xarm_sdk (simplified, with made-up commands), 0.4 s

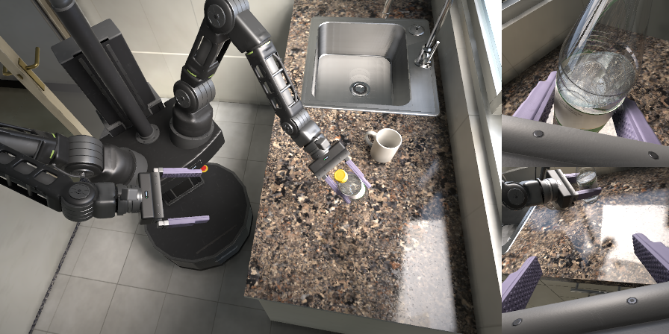R 430 19 284, 31 83 -47, 91 -41 -13, 110. L 621 388 146, 89 13 -43, -8 -90 -44, 59. Camera 811 -9 1001, -45 21 -87, 57 81 -10
right.set_servo_cartesian([430.4, 19.1, 284.0, -165.0, -60.9, 52.8])
right.set_gripper_position(850)
left.set_servo_cartesian([620.8, 387.6, 146.1, -134.6, -52.1, -43.9])
left.set_gripper_position(453)

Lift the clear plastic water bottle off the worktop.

right.set_servo_cartesian([444.8, 118.2, 303.2, -166.1, -56.7, 53.3])
left.set_servo_cartesian([593.5, 407.0, 159.6, -125.0, -46.4, -55.5])
left.set_gripper_position(433)
